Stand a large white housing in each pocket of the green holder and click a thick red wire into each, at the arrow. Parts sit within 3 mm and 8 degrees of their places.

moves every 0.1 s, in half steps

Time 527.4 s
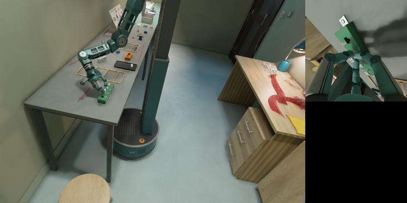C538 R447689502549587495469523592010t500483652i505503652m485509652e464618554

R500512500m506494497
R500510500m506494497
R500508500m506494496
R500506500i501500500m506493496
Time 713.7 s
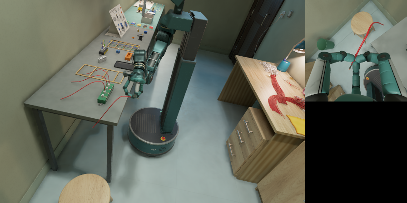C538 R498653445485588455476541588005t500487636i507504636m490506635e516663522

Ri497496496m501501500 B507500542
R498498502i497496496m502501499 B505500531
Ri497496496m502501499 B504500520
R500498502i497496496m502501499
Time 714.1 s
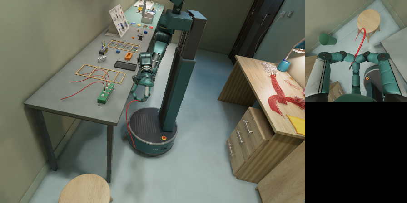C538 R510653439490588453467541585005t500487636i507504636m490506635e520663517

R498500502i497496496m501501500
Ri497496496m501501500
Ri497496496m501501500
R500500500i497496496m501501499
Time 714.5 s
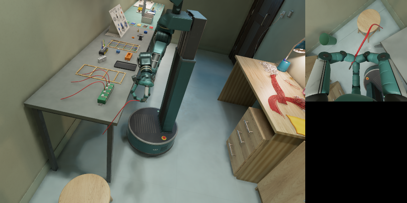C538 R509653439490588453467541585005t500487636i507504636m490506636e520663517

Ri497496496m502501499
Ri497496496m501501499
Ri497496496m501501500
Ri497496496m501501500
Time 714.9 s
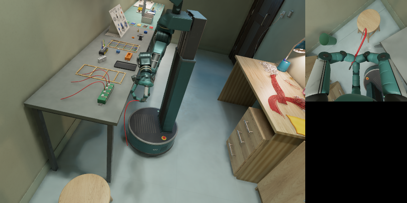C538 R509653439490588453467541585005t500487636i507504636m490506635e520663517

Ri497496496m501501500
Ri497496496m501501500
Ri497496496m501501500
Ri497496496m501501500
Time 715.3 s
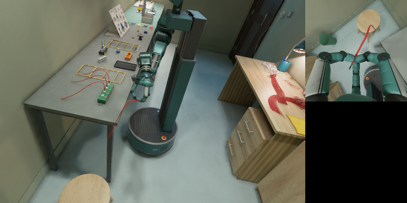C538 R509653439490588453467541585005t500487636i507504636m490506635e520663517

Ri497496495m501501499
Ri497496495m501501499
Ri497496496m501501500
R496502502i497496497m501501500
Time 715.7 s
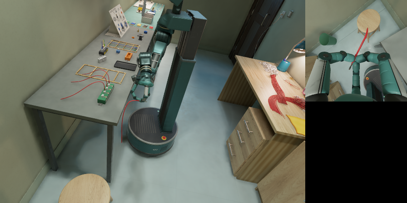C538 R509653439490588453467541585005t500487636i507504636m490506635e520663517

R479514509504504498500i497496496m501501500
R457528517510510495500i497496496m501501500
R430542528514514493500i497496496m501501500
R416554535519518491500i497496496m501501500
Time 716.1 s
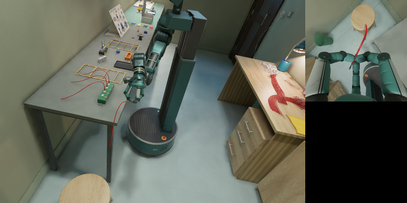C538 R498660444490592461475535590005t500487636i507504636m490506635e516664520

R407558536521520491500i497496496m501501500
R407558536521520491500i497496496m501501500
R407558536519518491500i497496496m501501500
R409558536519518491500i497496496m501501500
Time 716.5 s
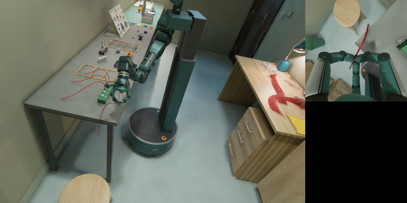C538 R478673452493597477491522597005t500487636i507504636m490506636e507665524

R407558536520520493500i497496495m501501499
R407558536520520493500i497496496m501501499
R407558536519520491500i497496496m501501499
R412554534519518491500i497496496m501501500
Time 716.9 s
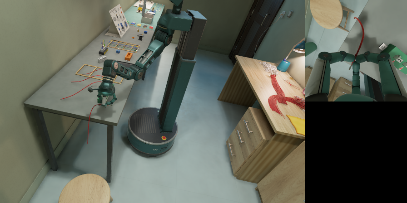C538 R458686461498600493507507599005t500487636i507504636m489506635e498662528

R428544529514514495500i497496496m501501500
R449532521510510497500i497496496m501500500
R473516510506506498500i497496496m501500500
R492504503i497496496m501500500
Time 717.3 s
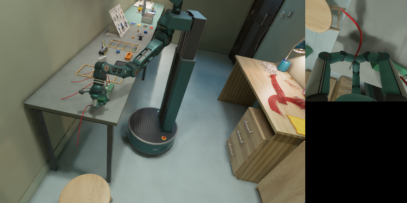C538 R448692465501600500513500599005t500487636i507504636m490506636e492657528

Ri497496496m501500499
Ri497496496m501500499
Ri497496496m501500499
Ri497496496m501500499
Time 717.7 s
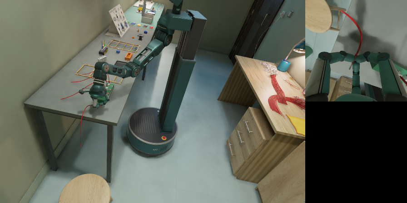C538 R448692465500600500513500599005t500487636i507504636m490506635e492657528

Ri497496496m501500499
Ri497496496m501500499
R498506500i497496496m501500500
R494514498i497496496m501500500
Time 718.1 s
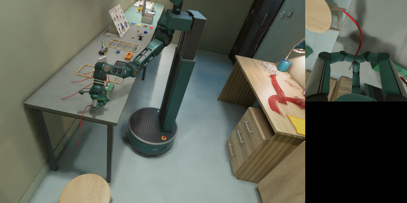C538 R448693464500600500513500599005t500487636i507504636m490506636e492657528

R488524497i497496496m501500500
R482532497i497496496m501500499
R484534497i497496496m501500499
R488530495498500502500i497496496m501500499
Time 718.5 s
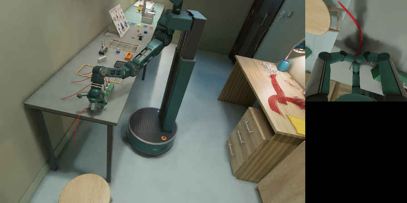C538 R445700464500600500513500599005t500487636i507504636m490506636e491656529

R494524498i497496496m501500499
R498518500i497496496m501500499
R500510500t500501500i499498499m501500500
Rt500499500i501500500m499500500
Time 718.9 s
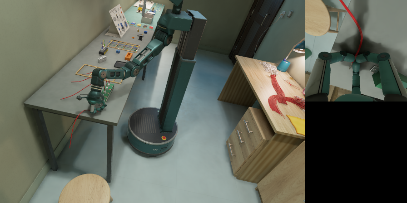C538 R444703463500600499513501599005t500487636i507504636m490506636e491657529

hold
Rt500498500i502501500m498501500
Rt500497500i503501500m497501500
Rt500496500i504502500m496502500
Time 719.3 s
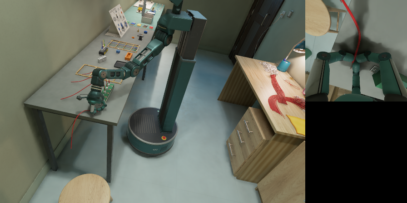C538 R444703463499600499513501599011t500484636i509505636m487507636e491657529

Rt500493500i509505500m494503500
Rt500494501i509505501
hold
Rm498501501
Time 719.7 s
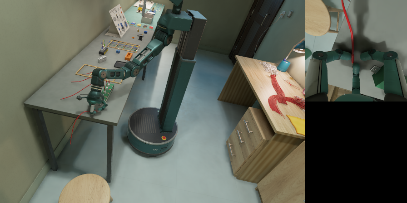C538 R444703463499600499513501599025t500478636i518510636m482510636e491657529

hold
hold
hold
R500498500
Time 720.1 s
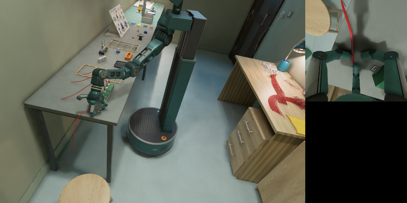C538 R444703463499600499513501599027t500477637i518511637m482511637e491657529

R500494502
R500488502
R504482502
R510472503t500501500
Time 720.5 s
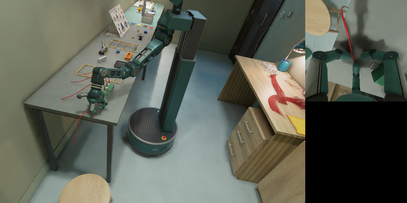C538 R445700464499600499514501599027t500477637i518511637m482511637e491657529

R514468503
R516466505
R514472505502500498500
R512480503
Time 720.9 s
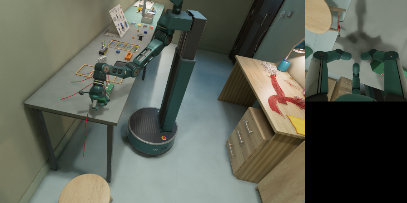C538 R448694464500600500514500599026t500478637i518511637m482511637e492658529

R506488500
R502494500
hold
hold
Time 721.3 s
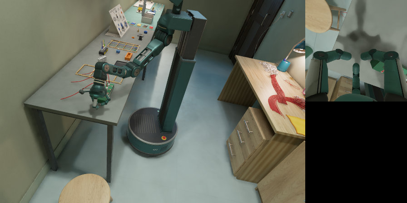C538 R448692464500600500514500599026t500478637i518511637m482511637e492657528

hold
hold
hold
hold
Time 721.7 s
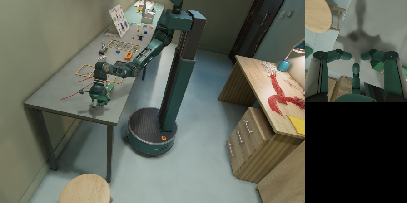C538 R448692464500600500514500599026t500478637i518511637m482511637e492657528

hold
hold
hold
hold
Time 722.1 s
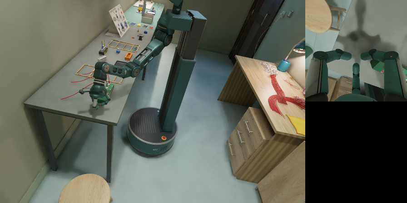C538 R448692464500600500514500599026t500478637i518511637m482511637e492657528

hold
hold
R497500486494500502500
R494500470486498501500
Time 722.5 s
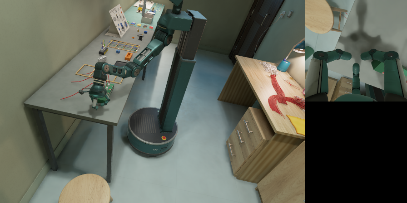C538 R448692462499600497513503599026t500478637i518511637m482511637e492657528

R491500453478496503500
R486500441474496502500
R486500437472494502500
R486498437470494504500
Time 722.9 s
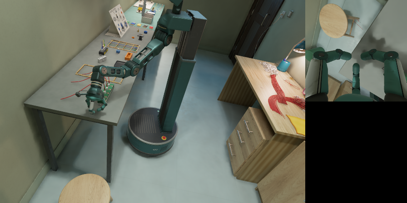C538 R445692449498598478509522597026t500478637i518511637m482511637e491654527

R486498437470496504500
R488500439472496502500
R489500449476496502500
R492500463482498503500
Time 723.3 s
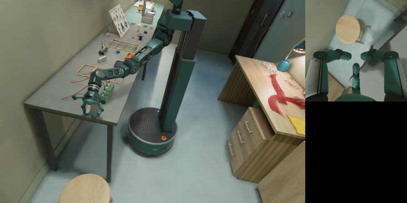C538 R442692437497592460506540591026t500478637i518511637m482511637e489649525

R495500482
hold
R500500500
hold
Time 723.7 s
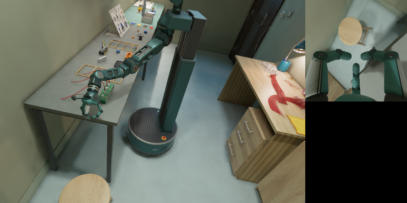C538 R442692435497591458506542590026t500478637i518511637m482511637e489648525

hold
hold
hold
hold
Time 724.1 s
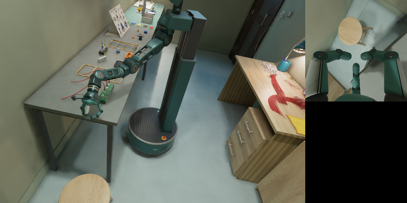C538 R442692435497591458506542590026t500478637i518511637m482511637e489648525

R483490519498502500500
R462480538498506502500
R440472558500510504500
R427466573500512504500
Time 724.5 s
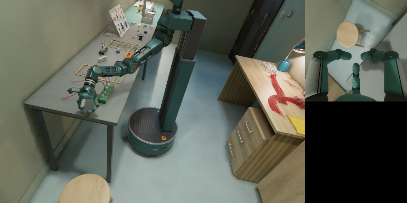C538 R435688442494590457509543590026t500478637i518511637m482511637e486651529

R423464579500512504500
R423464579500514504500
R426462583502514504500
R434464588502514504500
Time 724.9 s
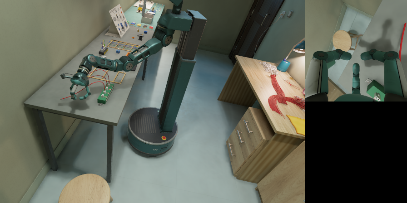C538 R418680460487590458517544588026t500478637i518511637m482511637e480653538

R440466592502516504500
R446468599502518504500
R448468599502516504500
R450468599504516504500
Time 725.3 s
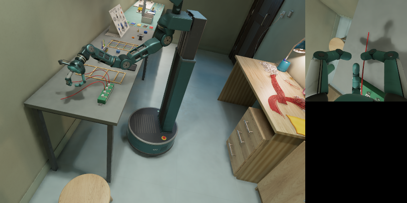C538 R404672484478590461527544586026t500478637i518511637m482511637e475656548

R455468601504518504500
R461470606504518504500
R469472608504520502500
R475472609504520502500
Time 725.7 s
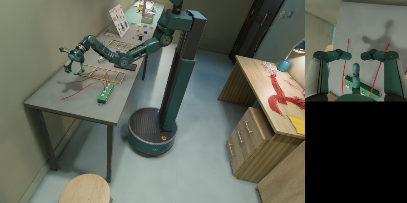C538 R396665507470590467538542582026t500478637i518511637m482511637e472657558

R479472609504520502500
R481474611504520502500
R487476611506522502500
R493476614506522502500
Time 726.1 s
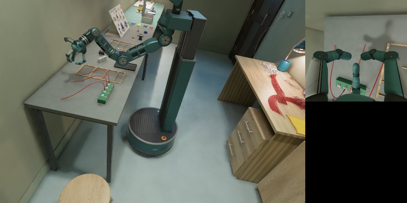C538 R392660532464590475550541576026t500478637i518511637m482511637e470659568

R501476612504522502500
R509478613504524502500
R515478611504526502500
R517478613504526502500
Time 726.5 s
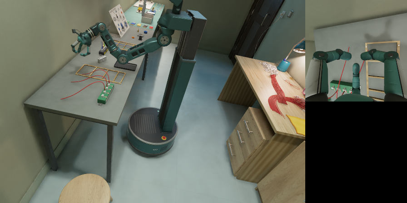C538 R394655557458589484562541567026t500478637i518511637m482511637e470662579

R521480614504526500500
R529482610504526500500
R537484607504528500500
R545486605504528502500
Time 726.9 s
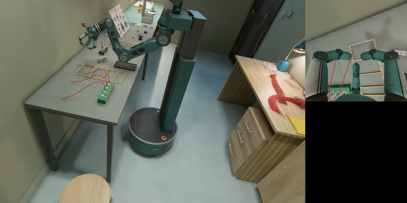C538 R401651581455589495574540554026t500478637i518511637m482511637e472664589

R549486603504530502500
R548486599502530500500
R539488581502524500500
R528492558502516500500
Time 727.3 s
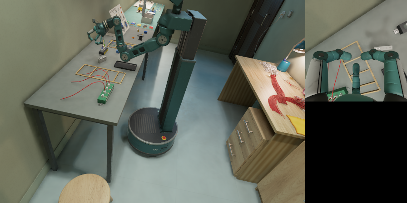C538 R411648601454588505582541539026t500478637i518511637m482511637e475666599

R514496529
R503498508
hold
hold
B500500501
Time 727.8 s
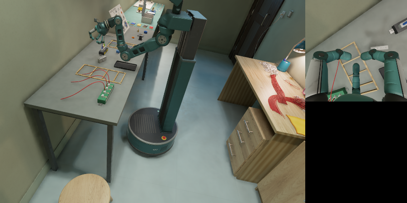C538 R412648604454589506583540538026t500478637i518511637m482511637e475666601

R500500500 B500500506
B500500513
R500500500500502500500 B500500520
B500500526
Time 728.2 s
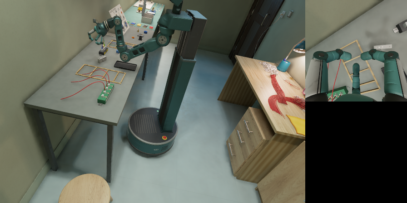C538 R411648597454589505582540541026t500478637i518511637m482511637e475666598

R500500496500500500500 B500500532
B500500538
B500500544
B500500550
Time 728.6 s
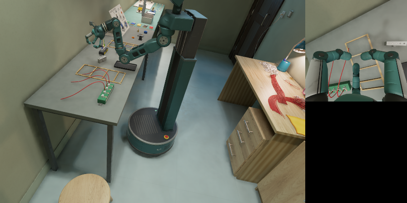C538 R411648579454589499576540551026t500478637i518511637m482511637e474666588

R500500498 B500500555
B500500559
B500500564
B500500568
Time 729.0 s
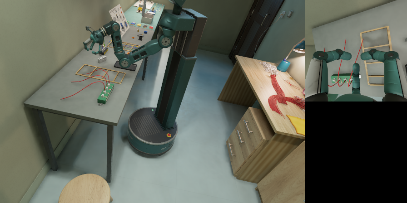C538 R414648555454589492567540562026t500478637i518511637m482511637e475666572

B500500572
B500500575
B501500579
B501500581
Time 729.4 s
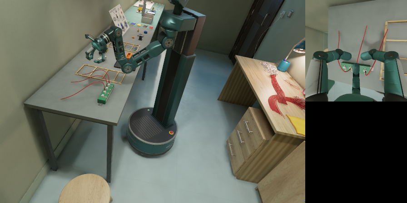C538 R427648519458589480549540577026t500478637i518511637m482511637e480666553

R500500498 B500500583
B500500584
B500500585
B500500585
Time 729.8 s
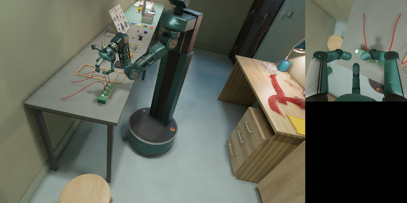C538 R448648487464589470528540587026t500478637i518511637m482511637e491666534

B500500585
B500500584
B500500583
B500500581
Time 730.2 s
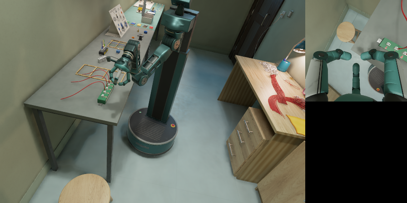C538 R477648462473589462505540591026t500478637i518511637m482511637e506666519

B501500579
B500500577
B500500573
B500500569
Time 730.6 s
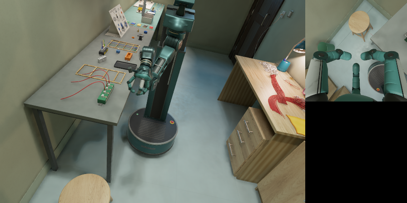C538 R507648446482589457485540590026t500478637i518511637m482511637e523666508

B500500565
B500500561
B500500555
R498500502 B500500550
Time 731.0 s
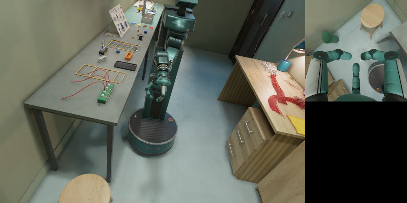C538 R533648439490589455469540586026t500478637i518511637m482511637e539666502

B500500545
B501500539
B500500533
B500500526
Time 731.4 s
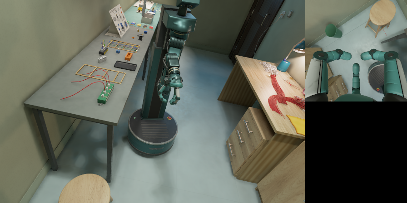C538 R548648437495589454460540582026t500478637i518511637m482511637e549666500

R498500500 B500500521
B500500514
R498500500 B500500507
B502500502
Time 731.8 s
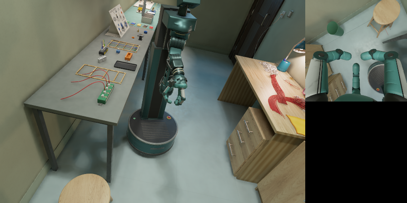C538 R554648437497589454456540580026t500478637i518511637m482511637e552666500

B509500500
R500500498 B518500500
B528500500
B536500501
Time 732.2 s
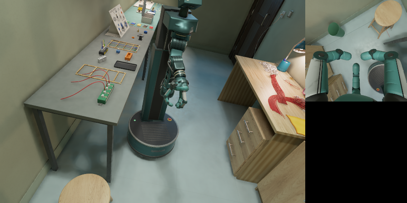C538 R556648428497589454456541580026t500478637i518511637m482511637e554666493

B544500501
B551500501
B558500501
B562500501
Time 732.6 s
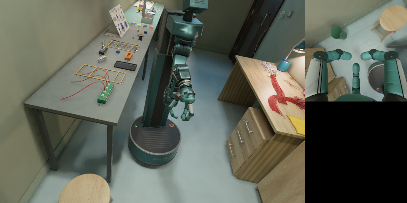C538 R561648405497589454456541580026t500478637i518511637m482511637e558666472

B565500501
B567500501
B570500501
B569500501
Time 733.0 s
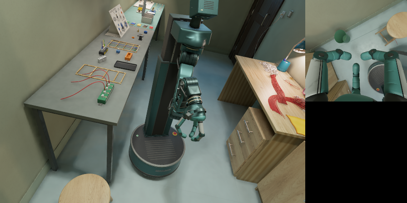C538 R567648376497589454456540580026t500478637i518511637m482511637e564666443

B567500501
B564500501
B560500501
B555500501
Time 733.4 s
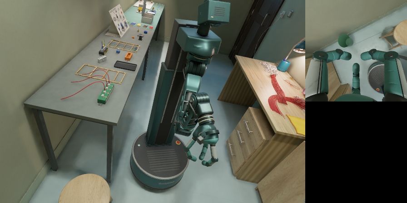C538 R573648349497589454456540580026t500478637i518511637m482511637e570666416

B549500500
B541500500
B532500500
B523500500
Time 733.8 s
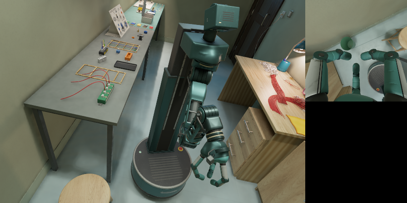C538 R576648333497589454456540580026t500478637i518511637m482511637e574666397

B514500500
B506500499
B502500495
B504500487
